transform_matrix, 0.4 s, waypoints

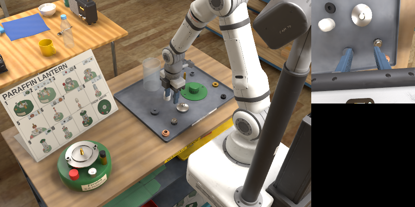R 447 18 112, -1 1 -100, -100 4 1, 46. Base. Camera -321 721 1074, 56 -45 -69, -63 -78 0
matrix: -0.038 -0.999 -0.011 0.447 -0.999 0.038 0.008 0.018 -0.008 0.012 -1.000 0.112; gripper: 0.046
base: 0.000 0.000 0.000

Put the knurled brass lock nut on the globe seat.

matrix: 0.004 -1.000 -0.009 0.456 -1.000 -0.004 -0.002 -0.130 0.001 0.009 -1.000 0.093
